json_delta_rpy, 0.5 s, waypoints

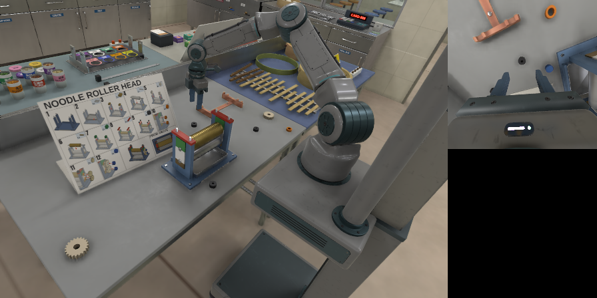R 649 -42 122, -1 0 -100, -95 32 1, 56. Base. Camera -50 713 717, 44 -64 -63, -76 -64 12

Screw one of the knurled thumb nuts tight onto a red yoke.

{"arm": {"position": {"x": 0.5, "y": 0.0, "z": -88.2}, "rotation": {"roll": 0.1, "pitch": -0.3, "yaw": 18.2}}}
